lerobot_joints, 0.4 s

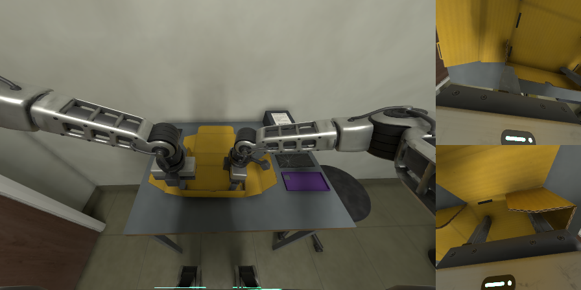R joints 76 26 -107 99 -104 62 -13, 394 -50 816, 0 14 -99, -100 1 0, 78. L joints 96 34 -120 120 -100 65 -93, 338 117 877, 1 0 -100, 0 -100 0, 0. Torso joints 441. Base. Head 0 48. Camera 116 -1 1313, 67 0 -74, 0 -100 0
{"right_j1.pos": 76.5, "right_j2.pos": 26.3, "right_j3.pos": -106.6, "right_j4.pos": 98.7, "right_j5.pos": -104.2, "right_j6.pos": 62.2, "right_j7.pos": -13.3, "right_grip.pos": 71, "left_j1.pos": 95.9, "left_j2.pos": 34.1, "left_j3.pos": -119.9, "left_j4.pos": 120.4, "left_j5.pos": -100.2, "left_j6.pos": 64.6, "left_j7.pos": -92.6, "left_grip.pos": 0, "t1.pos": 441.0, "forward.pos": 0.0, "left.pos": 0.0, "turn_left.pos": 0.0, "pan.pos": -0.1, "tilt.pos": 47.9}

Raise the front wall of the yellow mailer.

{"right_j1.pos": 75.6, "right_j2.pos": 26.1, "right_j3.pos": -107.2, "right_j4.pos": 98.0, "right_j5.pos": -104.8, "right_j6.pos": 61.2, "right_j7.pos": -13.9, "right_grip.pos": 71, "left_j1.pos": 98.9, "left_j2.pos": 33.7, "left_j3.pos": -118.8, "left_j4.pos": 115.4, "left_j5.pos": -96.5, "left_j6.pos": 65.0, "left_j7.pos": -98.1, "left_grip.pos": 0, "t1.pos": 438.5, "forward.pos": 0.0, "left.pos": 0.1, "turn_left.pos": 0.0, "pan.pos": -0.1, "tilt.pos": 47.9}
